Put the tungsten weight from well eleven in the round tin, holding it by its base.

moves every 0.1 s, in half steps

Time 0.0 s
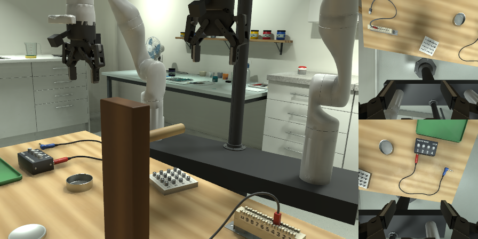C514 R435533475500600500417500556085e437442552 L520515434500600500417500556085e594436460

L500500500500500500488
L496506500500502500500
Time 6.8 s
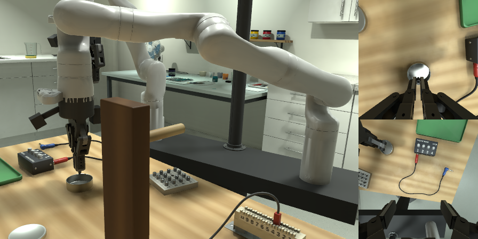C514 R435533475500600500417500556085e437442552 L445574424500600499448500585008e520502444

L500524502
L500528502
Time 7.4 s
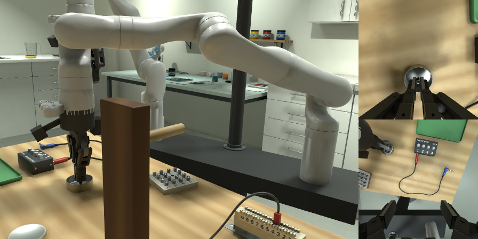C514 R435533475500600500417500556085e437442552 L445580424500600499448500585008e521501442

hold
hold
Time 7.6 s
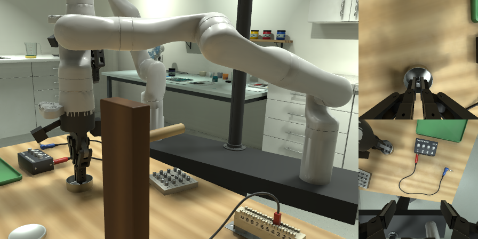C514 R435533475500600500417500556085e437442552 L445581424500600499448500585008e522501442

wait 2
L500500502500500500510
hold
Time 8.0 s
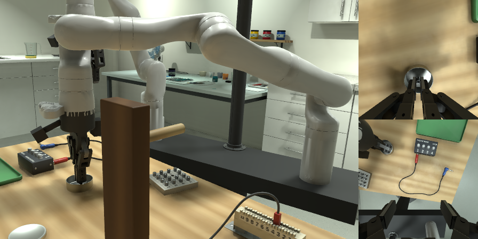C514 R435533475500600500417500556085e437442552 L445581424500600499448500585008e522501442

hold
hold
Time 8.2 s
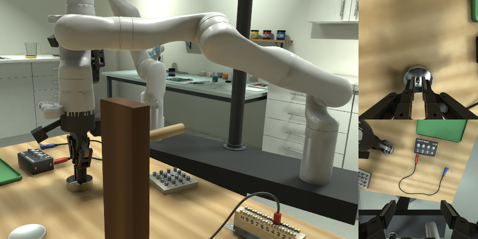C514 R435533475500600500417500556085e437442552 L445581424500600499448500585018e522501442

L500498500
L500488500
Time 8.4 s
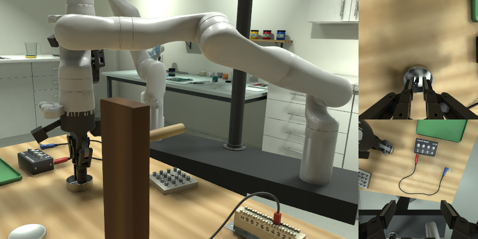C514 R435533475500600500417500556085e437442552 L445581424500600499448500585018e522501442

L500474498500500500540
L502452498500500500540
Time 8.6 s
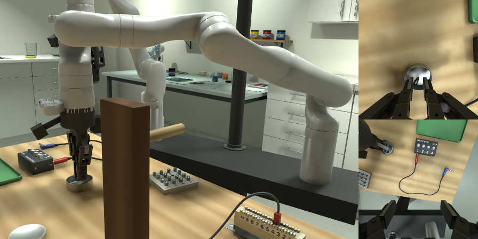C514 R435533475500600500417500556085e437442552 L445578424500600499448500585026e521501443

L507434495500500500540
L522422484500500500540
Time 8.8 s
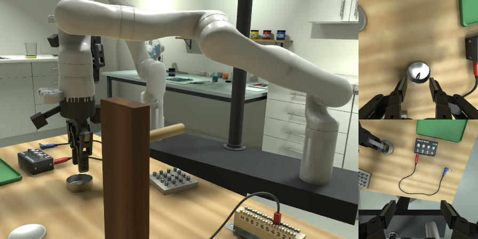C514 R435533475500600500417500556085e437442552 L445571424500600499448500585053e521500444

L539426474500500500532
L548446467
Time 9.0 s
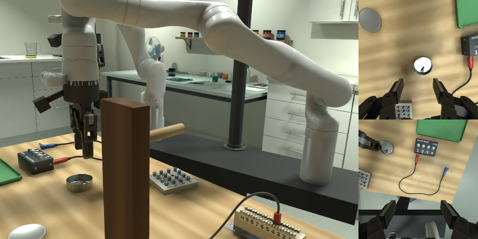C514 R435533475500600500417500556085e437442552 L449562421499600499448500585065e525493442

L543466471
L532482479
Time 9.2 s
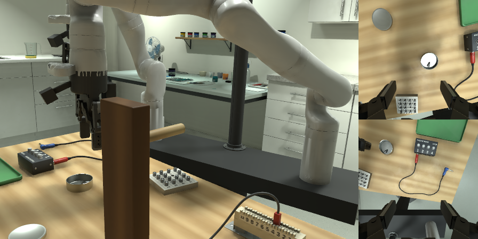C514 R434533475500600500417500556085e437442552 L454558418499600499448500585085e530487439

L522490486
L511496495
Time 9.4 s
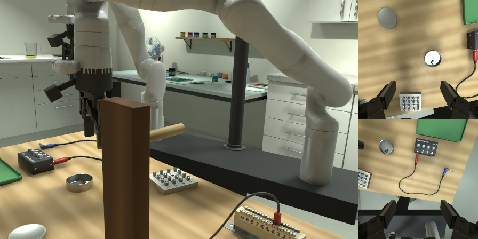C514 R435533475500600500417500556085e437442552 L457557416499600499448500585085e533485438

hold
L500500500
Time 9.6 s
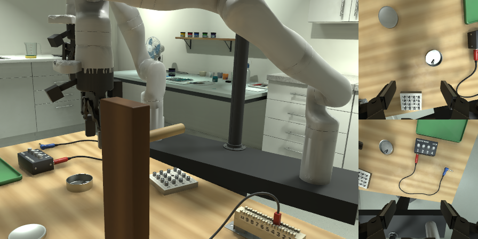C514 R435533475500600500417500556085e437442552 L457557416499600499448500585085e533485437

hold
hold
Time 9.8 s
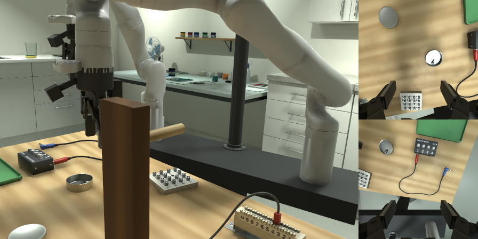C514 R435533475500600500417500556085e437442552 L457557416499600499448500585085e533485437

hold
hold
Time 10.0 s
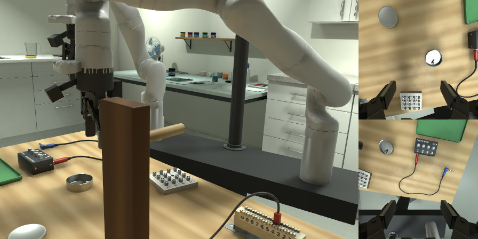C514 R435533475500600500417500556085e437442552 L457557416500600499448500585085e533485438

hold
hold
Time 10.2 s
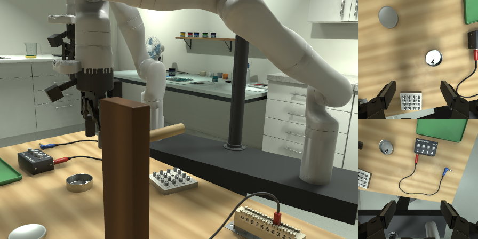C514 R435533475500600500417500556085e437442552 L457557416500600499448500585085e533485438

hold
hold
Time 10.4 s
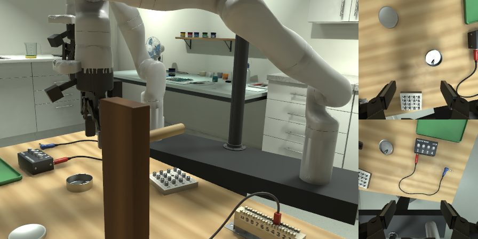C514 R435533475500600500417500556085e437442552 L457557416500600499448500585085e533485438

hold
hold
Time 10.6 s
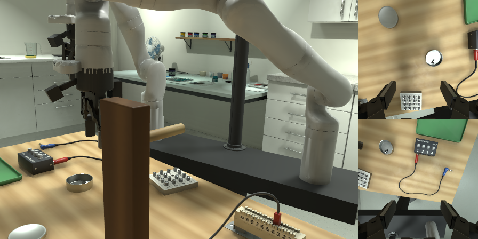C514 R435533475500600500417500556085e437442552 L457557416500600499448500585085e533485438

hold
hold
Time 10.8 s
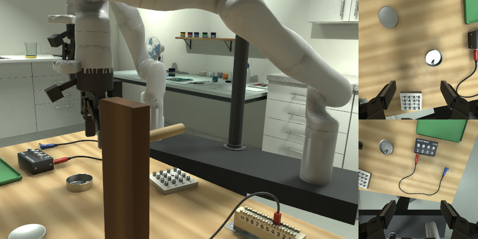C514 R435533475500600500417500556085e437442552 L457557416500600499448500585085e533485438

hold
hold
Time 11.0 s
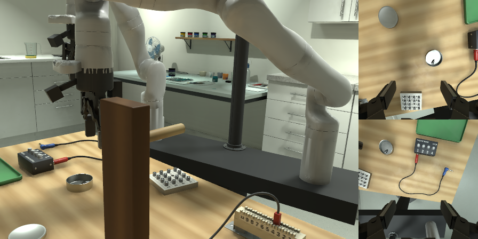C514 R435533475500600500417500556085e437442552 L457557416500600499448500585085e533485438

hold
hold
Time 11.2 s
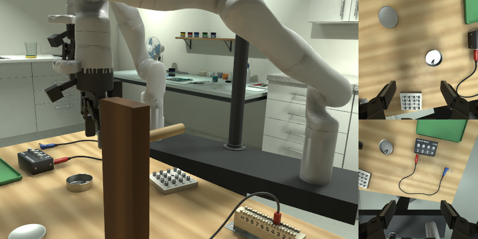C514 R435533475500600500417500556085e437442552 L457557416500600499448500585085e533485438

done
